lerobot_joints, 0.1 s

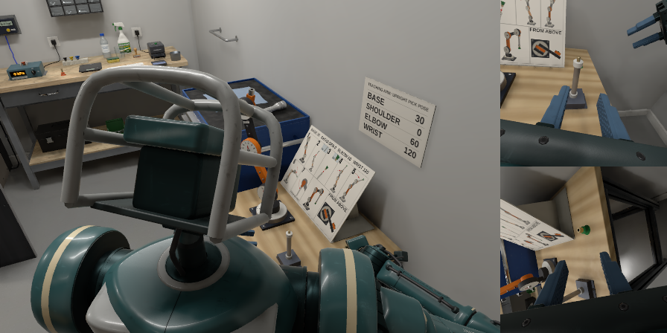R joints 4 68 -27 132 19 -58 -55, 442 -295 164, 74 3 -67, -60 -41 -68, 46. L joints 17 22 -27 95 -95 51 -64, 489 18 148, 32 -90 -29, -95 -31 -6, 40. Torso joints 389. Base. Camera -293 -158 904, 83 18 -52, 18 -98 -5
{"right_j1.pos": 4.0, "right_j2.pos": 67.9, "right_j3.pos": -27.4, "right_j4.pos": 131.9, "right_j5.pos": 19.4, "right_j6.pos": -58.4, "right_j7.pos": -54.9, "right_grip.pos": 41, "left_j1.pos": 17.4, "left_j2.pos": 21.5, "left_j3.pos": -26.9, "left_j4.pos": 95.0, "left_j5.pos": -95.2, "left_j6.pos": 50.8, "left_j7.pos": -63.9, "left_grip.pos": 36, "t1.pos": 388.7, "forward.pos": 0.0, "left.pos": 0.0, "turn_left.pos": 0.0}

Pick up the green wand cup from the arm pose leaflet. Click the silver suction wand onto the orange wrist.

{"right_j1.pos": 11.0, "right_j2.pos": 51.7, "right_j3.pos": -38.1, "right_j4.pos": 125.4, "right_j5.pos": -0.9, "right_j6.pos": -75.9, "right_j7.pos": -63.9, "right_grip.pos": 41, "left_j1.pos": 18.3, "left_j2.pos": 18.4, "left_j3.pos": -28.7, "left_j4.pos": 89.9, "left_j5.pos": -97.7, "left_j6.pos": 48.5, "left_j7.pos": -63.8, "left_grip.pos": 36, "t1.pos": 389.2, "forward.pos": 0.0, "left.pos": -0.1, "turn_left.pos": 0.0}
